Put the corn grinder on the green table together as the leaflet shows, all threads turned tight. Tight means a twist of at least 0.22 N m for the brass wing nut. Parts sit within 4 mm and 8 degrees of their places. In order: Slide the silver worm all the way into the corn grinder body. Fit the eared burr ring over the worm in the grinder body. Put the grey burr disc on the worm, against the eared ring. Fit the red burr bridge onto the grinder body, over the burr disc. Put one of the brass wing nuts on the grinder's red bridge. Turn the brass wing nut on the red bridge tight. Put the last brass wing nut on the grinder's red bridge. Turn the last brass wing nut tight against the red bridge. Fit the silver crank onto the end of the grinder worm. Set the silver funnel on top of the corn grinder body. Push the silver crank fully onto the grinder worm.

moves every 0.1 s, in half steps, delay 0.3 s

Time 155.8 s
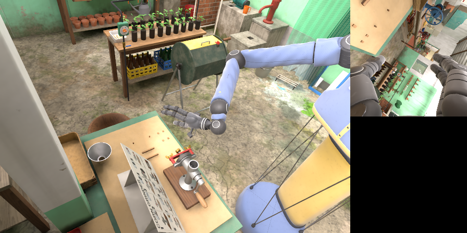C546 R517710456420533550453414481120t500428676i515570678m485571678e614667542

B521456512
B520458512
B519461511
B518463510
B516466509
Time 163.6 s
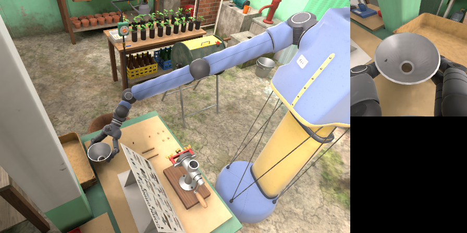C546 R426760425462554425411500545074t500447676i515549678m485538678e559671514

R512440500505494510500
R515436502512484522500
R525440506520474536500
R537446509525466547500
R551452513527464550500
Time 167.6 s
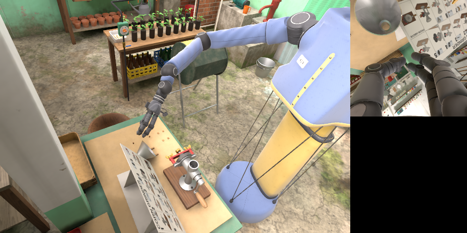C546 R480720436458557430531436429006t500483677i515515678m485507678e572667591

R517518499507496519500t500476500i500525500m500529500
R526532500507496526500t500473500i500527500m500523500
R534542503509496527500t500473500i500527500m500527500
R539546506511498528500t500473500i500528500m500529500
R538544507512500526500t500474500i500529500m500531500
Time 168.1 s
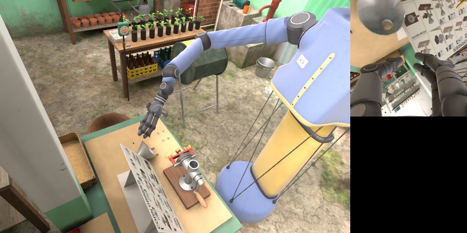C546 R482722436455556431537441428036t500470677i515528678m485527678e573668592

R537546512513502525500t500477500i500527499m500528499
R537542516514504523500
R538540519514504523500t500489499e524520515
R539538520515504521500t500493500
R540534523517502522500t500495500
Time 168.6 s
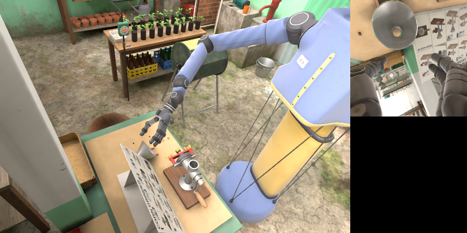C546 R490734438443551435550459424119t500429677i515571679m485570679e580676596

R544532523517500522500t500499500
R544530523519498522500t500502500
R532528513518496521500
R513530501516496520500
R498526492512498515500
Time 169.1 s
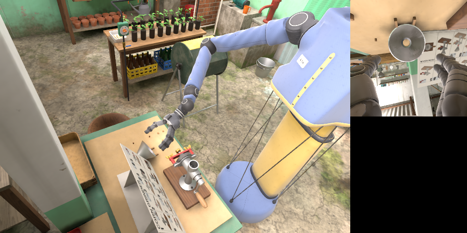C546 R500744445433548444554481418139t500417677i515579678m485579678e586681600

R490516489509500508500
R492506490504500505500
hold
hold
hold
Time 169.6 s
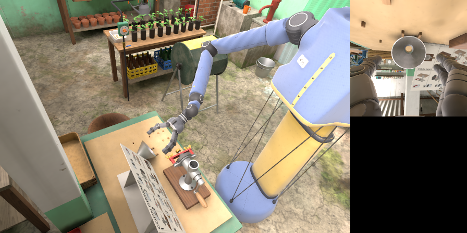C546 R502751446428545448558499419137t500419677i515579678m485579678e587685598

hold
hold
R501500498
hold
hold
hold
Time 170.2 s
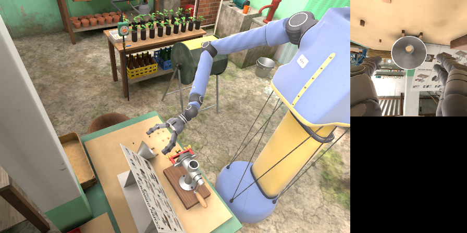C546 R502752445427545448558500419137t500419677i515579678m485579678e587685598

R492502490t500501500i500499500m500499500e489496491
R480510483t500503501i500496501m500496501
R468518472501500498500t500502499i500497500m500498500
R462522466t500504501i500497501m500497501
R462520466t500500499i500500499m500500499
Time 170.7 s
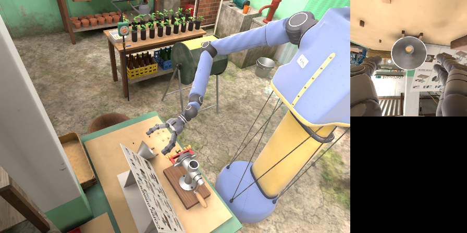C546 R501752445427545448558500419137t500420677i515579678m485579678e586685597

R469518473t500502500i500498500m500497500
R477512483t500498500i500501500m500501500
R487506487t500499500i500501500m500501500
R494500491
R499498497
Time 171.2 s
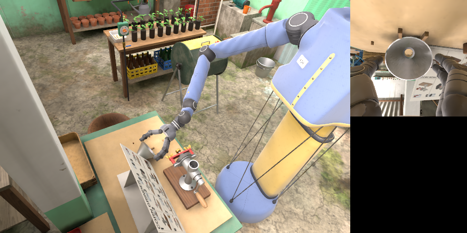C546 R491758438427545448558500419130t500423677i515576678m485575678e582688587

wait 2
Rt500504500i500496500m500496500
Rt500505500i500495500m500495500
Rm500495500
Rt500503500i500495500m500495500
Ri500495500m500495500
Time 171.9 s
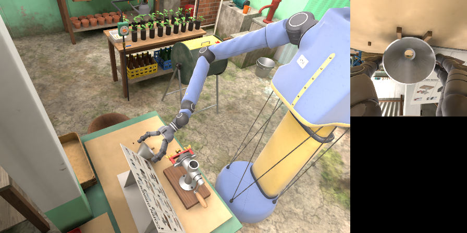C546 R489759436427545448558500419131t500423677i515576678m485576678e582688585

Rt500502500i500495500m500495500
Rt500502499i500495500m500495500
Rt500503499i500495500m500495500
Rt500503500i500495500m500495500
Rt500504500i500495500m500495500
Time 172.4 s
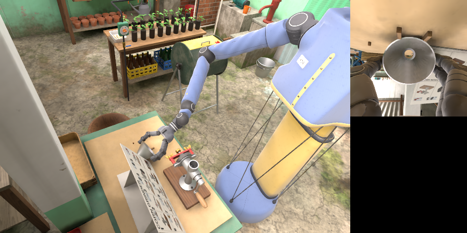C546 R489759436427545448558500419116t500428677i515568678m485567678e582688585

Rt500504500i500495500m500495500
Rt500504500i500495500m500495500
Rt500504500i500495500m500495500
Rt500501500i500499500m500499500
Rt500507500i500495500m500495500
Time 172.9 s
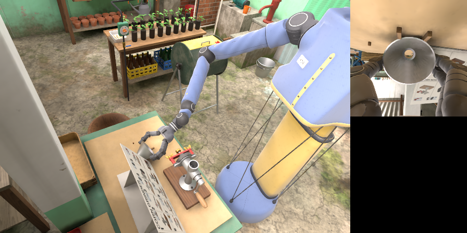C546 R489759436427545448558500419104t500434676i515560678m485560678e582688585

Rt500514501i500491500m500490500
Rt500518500i500487500m500486500
Rt500516501
Rt500518500i500485500m500484500
Rt500517500
Ri500485500
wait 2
R494488494508500488500
R486478491517500477500
R480468490521500471500e454454471
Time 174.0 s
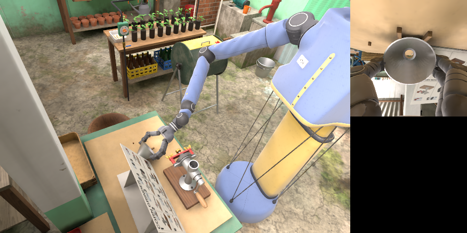C546 R489759436427545448558500419099t500437676i515558678m485559678e582688585

R479468492525500468500
R474464493525500468500
R473460494525500468500
R471452493524500466500
R474446493524502466500
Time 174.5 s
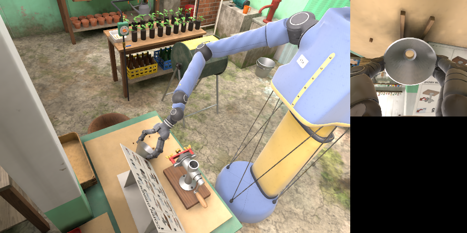C546 R485755434439566457558500419098t500438676i515558678m485558678e574681580

R479446492520502472500
R486454491517502480500
R496470495510500488500
R500484496
hold
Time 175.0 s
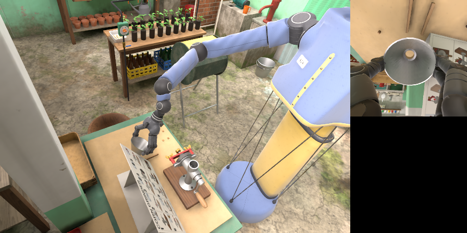C546 R479745434459586470558500419098t500438676i515558678m485558678e561670561

hold
R508478498508488503500
R517456496514474504500t500513501i500488500m500487500
R533436497520458506500t500512501i500489500m500488500
R550432499523448508500t500511501i500490500m500489500
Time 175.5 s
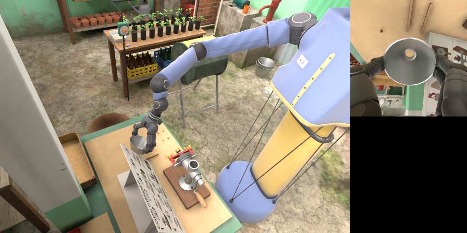C546 R478742433462589473559500419098t500438676i515558678m485558678e558666555

R562430499523442508500i500491500
R568434501522442507500t500511501e478426517
R574436500521440508500t500510501m500490500e473394521
R578438500521440508500i500492500e475388520
R579440498519440507500e484416514
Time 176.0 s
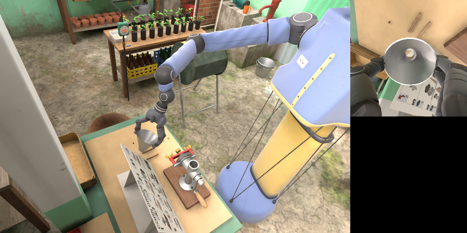C546 R489727433467591474586517452099t500437676i515558678m485558678e554655557

R580442494519440507500e490440505
R577444490517438506500e489424502
R572446484516438508500e488414500
R567450476515438510500e489406488
R564454470514438509500e491422480
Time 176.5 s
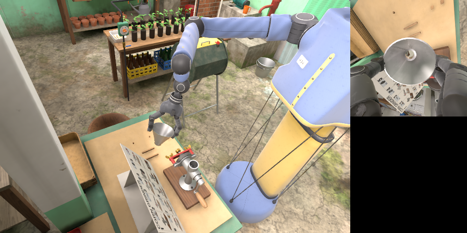C546 R509712432473593473595530507099t500436677i515558678m485558678e549632561

R555456459514438509500e491446473
R548462447511436509500e492468464
R538466436510438511500e492468450
R535470430512438510500
R534470427515440510500
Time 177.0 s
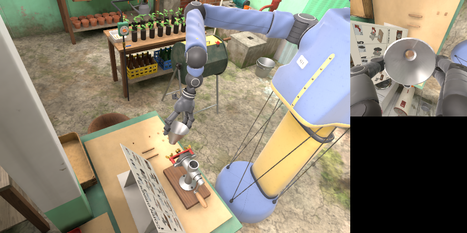C546 R525700425480594472573534560099t500436677i515558678m485558678e546611557

R537468427517444506500
R540468426519446503500e501426394
R538468429522448502500e512388384
R536468433523450501500e524374376
R537474438523450498500e536384373
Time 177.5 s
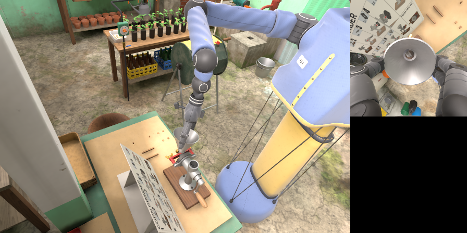C546 R533693407488596475528527592099t500436677i515558678m485558678e544601538

R532486447521450497500e534424387
R526496452519448496500
R518512464515450495500
R513522475510456495500
R510526488505466496500
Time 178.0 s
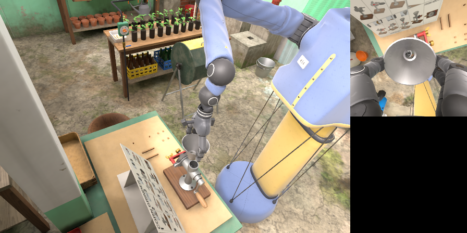C546 R542688391497600491482508598099t500436677i515558678m485558678e550573506

R507522493504476498500
R503512499503488499500
R504502498500496500500
hold
hold
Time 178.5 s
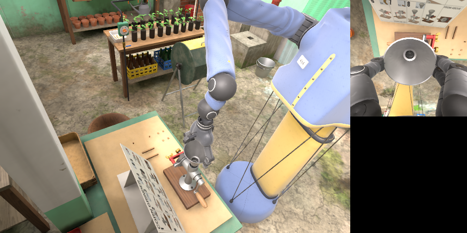C546 R544694387503600498452503588099t500436677i515558678m485558678e554572492

R504506500499500502500
R504516500
R504520500497500501500
R503518499
R503510499
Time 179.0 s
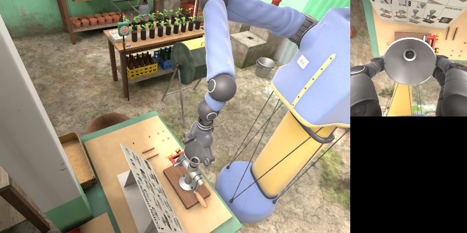C546 R544695387502600498451503587099t500436677i515558678m485558678e554573492

hold
hold
R502494501502500501500
R502486501
R503482499
R504482498
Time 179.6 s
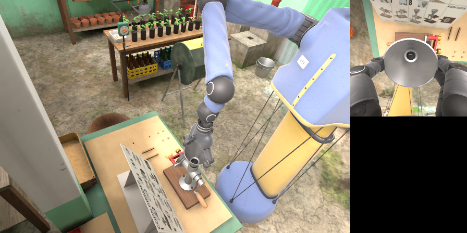C546 R545698387502600496451504587097t500437677i515556678m485557678e553575493

R504488498
hold
hold
hold
R506502502491500506500
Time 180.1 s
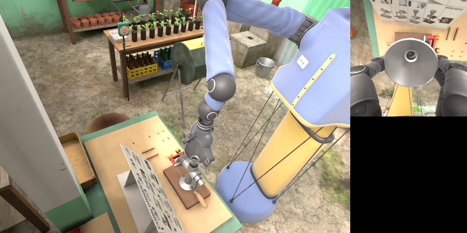C546 R544695387502600497451504587097t500437677i515556678m485557678e553573493

R510504504481500512500
R514506509480500516500
R514506509486500515500
R512508503492498512500
R506508499
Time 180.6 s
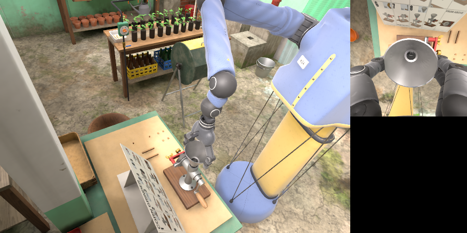C546 R545696387496599489451508587097t500437677i515556678m485557678e552574499

R507504497500500500500
R507500500
R508500503
hold
R501502498502500497500
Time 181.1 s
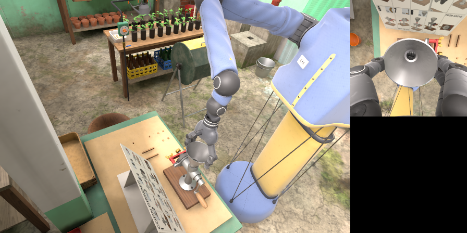C546 R546698388490598484450509586097t500437677i515556678m485557678e550575503

R496502495505500492500
R493506493508500488500
R489506491510500488500
R491506492510500488500
R493504493509500489500
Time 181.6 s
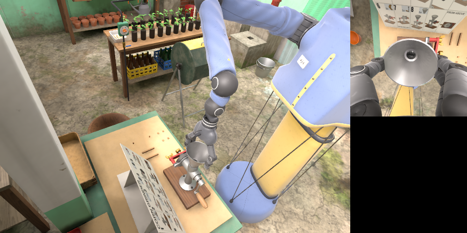C546 R546699388494599486450509586097t500437677i515556678m485557678e550576503

R498502496504500493500
hold
hold
R503496499502500501500
hold
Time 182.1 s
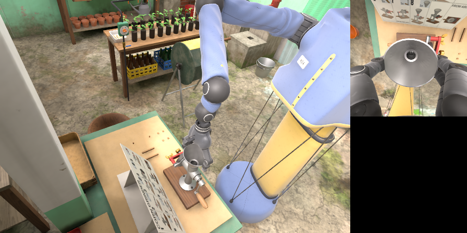C546 R544701387504600492451509587097t500437677i515556678m485557678e551579497

hold
hold
R501502498t500506500i500496500m500495500
R503506499t500501500i500499500m500499500
R503508499500500500500t500499500i500501500m500501500
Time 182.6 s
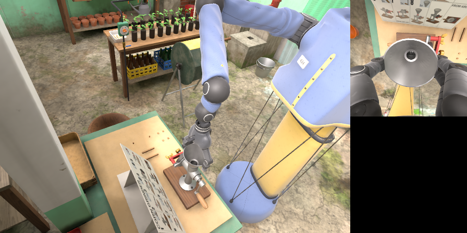C546 R544701387504600492451509587097t500437677i515556678m485557678e551579497

R503504499t500498500i500503500m500503500
Rt500497500i500504500m500504500
R504500498t500496500i500507500m500507500
R504500498t500487500i500515500m500514500
Rt500478499i500522500m500517500
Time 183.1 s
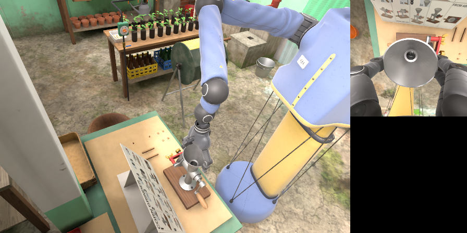C546 R544702387504600492451509587102t500434676i515557678m485559678e551580497

Rt500486500i500516500m500516500
Rt500495500i500510500
hold
Rt500502500
hold
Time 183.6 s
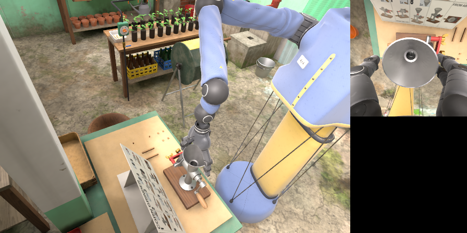C546 R544703387504600492451509587142t500414676i515579678m485579678e551580496

R503494499
R503482499
R504464498
R504446498
R507436500501500503500
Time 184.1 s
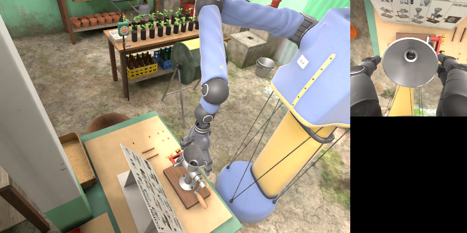C546 R544702387504600492451509587142t500417676i515582678m485582678e551580496

R522448507495500511500
R539464513491500522500e501464539
R550484518486500529500e501472536
R555492518485502531500
R555498518485502531500
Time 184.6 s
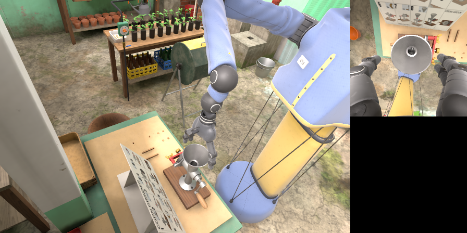C546 R546690388498599490451508587142t500417676i515582678m485582678e552572500

R553498517485500531500
R555502518486500534500
R555508518486500534500
R556518517485500531500
R555526518485500531500
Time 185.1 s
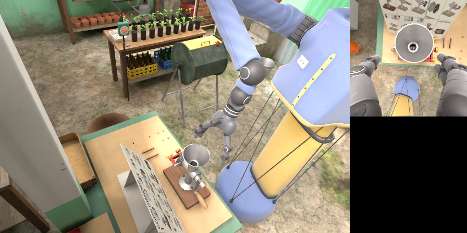C546 R559688393470593477450505586142t500417676i515582678m485582678e553565506

R555532518487500532500
R553536517487502532500e534508384
R550534515488502530500
R544530513488500526500
R534522510492500521500e557506380
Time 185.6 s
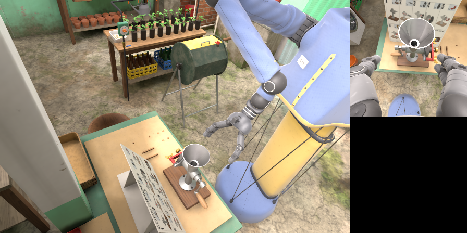C546 R572694398446576465449502586142t500417676i515582678m485582678e556564493

R523516508495502516500e559492396
Re540494438
hold
hold
hold
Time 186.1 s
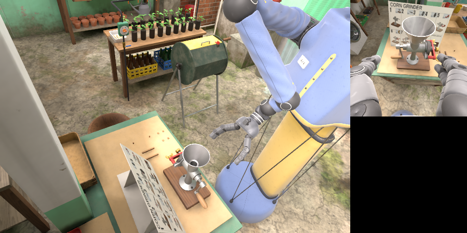C546 R580700401433562459449500586142t500417676i515582678m485582678e570565461

hold
hold
R507498500
hold
hold
